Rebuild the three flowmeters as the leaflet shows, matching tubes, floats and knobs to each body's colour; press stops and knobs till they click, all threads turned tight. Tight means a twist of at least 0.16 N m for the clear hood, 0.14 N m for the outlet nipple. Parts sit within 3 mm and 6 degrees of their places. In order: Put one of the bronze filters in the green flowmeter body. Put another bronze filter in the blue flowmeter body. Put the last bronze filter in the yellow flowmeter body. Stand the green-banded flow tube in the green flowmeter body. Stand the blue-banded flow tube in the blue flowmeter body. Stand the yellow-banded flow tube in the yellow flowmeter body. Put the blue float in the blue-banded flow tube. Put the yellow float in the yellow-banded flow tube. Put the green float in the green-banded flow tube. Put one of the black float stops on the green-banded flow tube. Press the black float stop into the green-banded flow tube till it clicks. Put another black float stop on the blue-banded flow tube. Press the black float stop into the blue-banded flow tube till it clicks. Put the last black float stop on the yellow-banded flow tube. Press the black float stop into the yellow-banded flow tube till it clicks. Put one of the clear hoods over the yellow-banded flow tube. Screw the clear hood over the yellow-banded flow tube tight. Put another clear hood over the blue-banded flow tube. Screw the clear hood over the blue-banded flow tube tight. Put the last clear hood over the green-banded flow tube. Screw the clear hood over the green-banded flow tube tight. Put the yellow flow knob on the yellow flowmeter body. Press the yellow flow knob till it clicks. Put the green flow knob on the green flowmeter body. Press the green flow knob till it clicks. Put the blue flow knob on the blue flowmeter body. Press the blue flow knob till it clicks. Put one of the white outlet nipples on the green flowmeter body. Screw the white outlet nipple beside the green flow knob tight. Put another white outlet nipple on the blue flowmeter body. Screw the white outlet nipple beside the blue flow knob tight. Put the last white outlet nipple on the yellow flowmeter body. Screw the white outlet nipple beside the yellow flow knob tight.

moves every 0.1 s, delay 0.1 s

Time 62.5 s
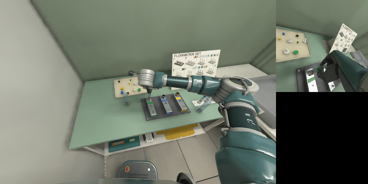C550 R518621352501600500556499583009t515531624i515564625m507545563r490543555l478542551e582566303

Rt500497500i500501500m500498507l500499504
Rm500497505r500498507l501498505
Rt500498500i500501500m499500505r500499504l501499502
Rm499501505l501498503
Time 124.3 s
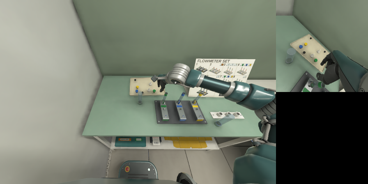C550 R532617354500600499491501600016t515525624i515569626m506544574r490540566l479539560e604563284

R474517519501539499500
R475518519501539500500
R474519520500538500500
R474522520500538499500
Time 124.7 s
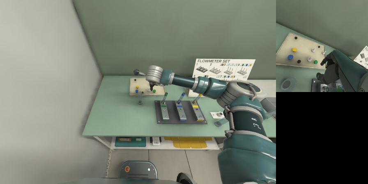C550 R522624363500600500545500589016t515525624i515569626m506544574r490540566l479539560e584570301

R474523520500538499500e435507526
R475523518500535499500e438506519
R478521517501529500500e444509512
R484523511501522500500
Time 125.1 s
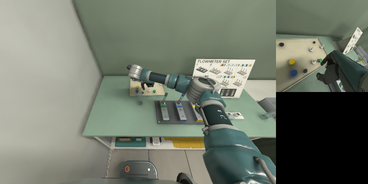C550 R512634371500600499584500554016t515525624i515569626m506544574r490540566l479539560e559574311

R491520506501515500500
R495516502501508500500
R497510500
R499506499
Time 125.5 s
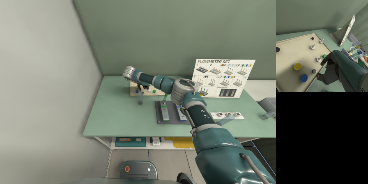C550 R508642375500600500594500533016t515525624i515569626m506544574r490540566l479539560e546579313

R499503499500500500500
hold
R499499499
hold
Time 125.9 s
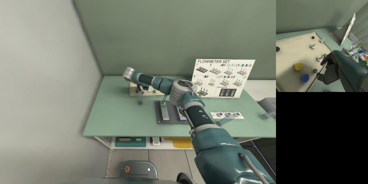C550 R508644375500600500595500533016t515525624i515569626m506544574r490540566l479539560e545580312

hold
hold
R499505499
R498512499
R498519499
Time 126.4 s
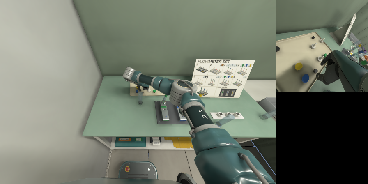C550 R508646375500600500595500533016t515525624i515569626m506544574r490540566l479539560e545580312

R498520499t500503500i500495500
R500517499t500505500i500493500
R499511499i501493500
R499504499t500505500i501493500
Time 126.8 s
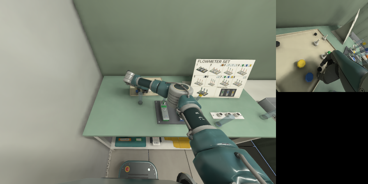C550 R508653375500600500595500533010t515528624i515564626m506544574r490540566l479539560e543584311

Rt500504500i501493500
Rt500504500
Rt501503499i501495498
Rt501507498i501491497m500500497r500500497l500500498
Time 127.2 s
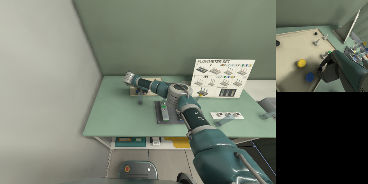C550 R508654375500600500594500533006t515530625i516560627m506544574r490540566l479539560e542584311

Ri501492497l501500497
Rt501510498i501491498m500500497r500500497
Rm500500497r500500497l501501497
Rt501509498m500500497r500500497
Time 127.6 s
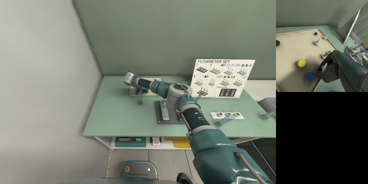C550 R508654375500600500594500533006t515531625i516559626m506544571r490540563l479539557e542584311

R500494499
R501487498500501499500i502490497m500500497r500501497l500500498
R505476494500503499500
R511469489500506500500
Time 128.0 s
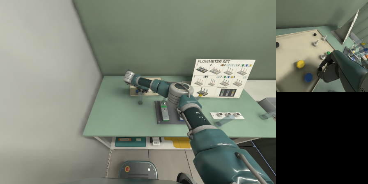C550 R508650375500600500595500532005t515531625i516559627m507544567r491541559l479540554e543583312

R521464482500510500500t500508498m500500498r499501499l500501499e528477503
R527461477500514500500e532467503
R531460474500516500500e534461501
R532461472499517500500e533458498
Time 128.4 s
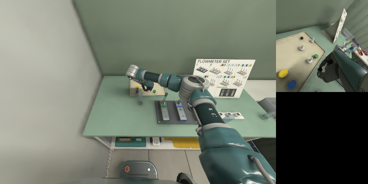C550 R517635368500600501599500517006t515531625i516559626m507544565r490541558l479541553e554574313

R533462471499518500500e532456495
R534462470499519499500
R533464471499518499500
R532467472498516500500
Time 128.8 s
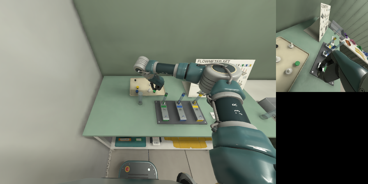C550 R531620356500600501600500492006t514531625i516559626m507544565r490541558l479541553e568558311

R530473474499513500500e519438485
R526479477499510500500e513436485
R519489482499508500500e508460488
R513502487499505500500e506486493
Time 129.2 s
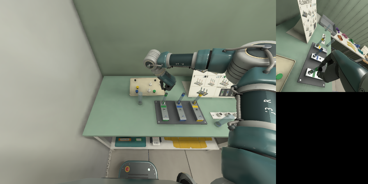C550 R542610347500600501597500476006t514531625i516559626m507544565r490541558l479541553e577540305

R507507494e501492497
R502507498t502508498i501491497r500501499e497495500
R499504499e495497502
Re498500501
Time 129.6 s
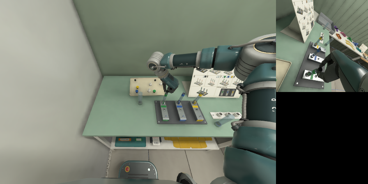C550 R545613344500600500596500473006t515531625i516558626m507544565r490542558l479541553e578535303

hold
hold
hold
hold
hold
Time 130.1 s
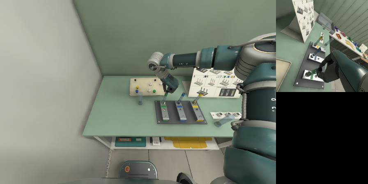C550 R545613344500600500596500473006t515530625i516558626m507544565r490542557l479541552e578534303

R498500499
R498502499
R498503500
R499503500
R499502499
R499503498
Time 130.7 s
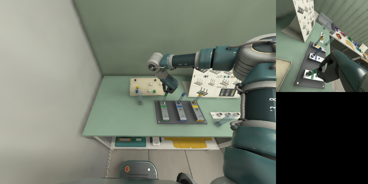C550 R545614345500600500596500473006t515530625i516558626m507544565r490542557l479541552e578535303

R499505499
R499505499
R499504499
hold
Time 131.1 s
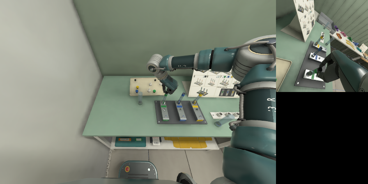C550 R545616345500600500596500473006t515530625i516558626m507544565r490542557l479541552e577536304

hold
hold
Rt500504499i500496499
Rt500501500i500499500
Rt500499500i500501500
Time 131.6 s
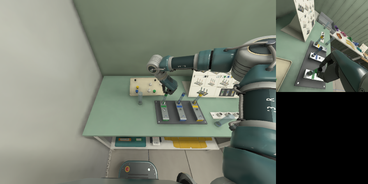C550 R545616345500600500596500473006t515530625i516558626m507544565r490542557l479541552e577536304

Rt500498500i500501500
Rt500498500i500502500
Rt500497500i500503500
Rt500494499i499509499m500499503r500499502l500500502
Rt500496499i499508499m500498504r500499504l500499502
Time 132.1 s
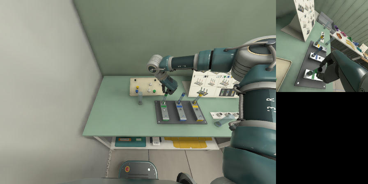C550 R545616345500600500596500473011t515527625i516562626m507544565r490542557l479541553e577536304

Rt500500499i499505499m500498504l500498505
Rt500502500m500499504
Rm500500502r500500502l501500504
Rm500500502r500500502l501500502
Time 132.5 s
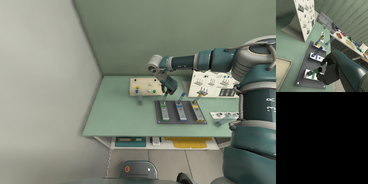C550 R545616345500600500596500473015t515525624i515568625m507542570r490541561l478539557e577536304

Rm500500502r500500502
Rr500500502l500500501
R499497499m500501502r500500502
R499493499
R497490499r500499501
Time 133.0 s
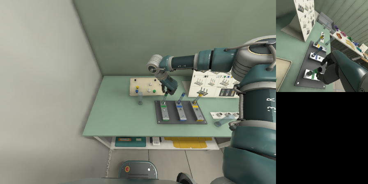C550 R545616345500600500596500473015t515526624i515569625m507542573r490541565l479539559e577536304

R493489500499500500500m499501501r500499501
R488492501
R485496502
R486500501
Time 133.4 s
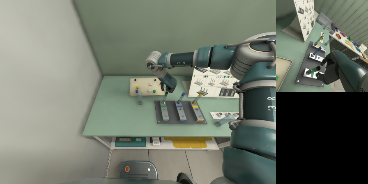C550 R542612345500600499596500473015t515526624i515569625m506543574r490540566l479539560e576534304

R490502501i500499500
R494504500
R497504499
R499504499
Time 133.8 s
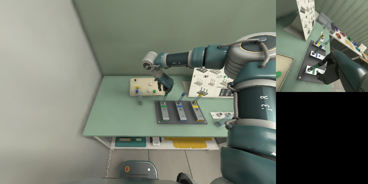C550 R538613346500600499596500473015t515526624i515568625m506543574r490540566l479539560e573535306

R499505499
R499507499
R499509499
R499510499
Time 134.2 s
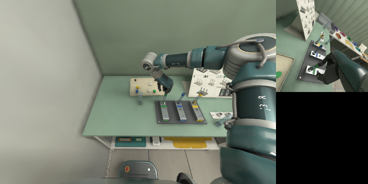C550 R538614347501600500596499473014t515526624i515566625m506543574r490540566l479539560e572536307

R499511499i500503501
hold
Ri499505502
R499510498i499506502
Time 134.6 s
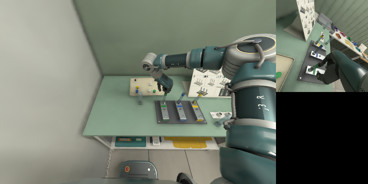C550 R539614347502600500596499472013t515526624i516564624m506543574r490540566l479539560e572536307

hold
Ri499508503
R499509498
R499506498i499509503
R499504498
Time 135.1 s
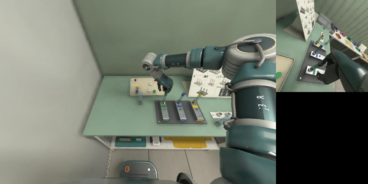C550 R539614347502600500596498472014t515526624i515567625m506543574r490540566l479539560e572536307

R499501498i499505501
R499498498i500502500
R499496498i500499499
R499494498i500498499
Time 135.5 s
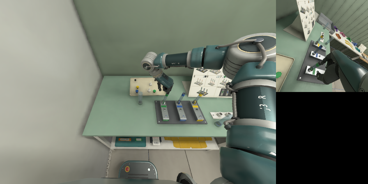C550 R539613346501600499596499473018t515526624i514573627m506543574r490540566l479539560e572536306

R499491498i500496499
R499490498i500496499
R499489498
R499490499
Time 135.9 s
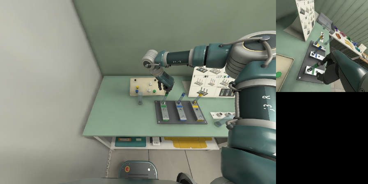C550 R538610346500600499596500473016t515526624i515569626m506543574r490540566l479539560e573534305

R498492499
hold
R498498499
R499499499
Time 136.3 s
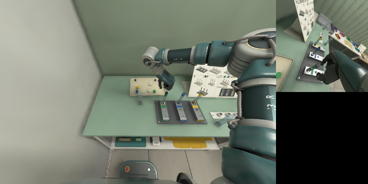C550 R538608346500600499596500473015t515526624i515568625m506543574r490540566l479539560e573533305

hold
hold
B500500503
B500500512
B500500526
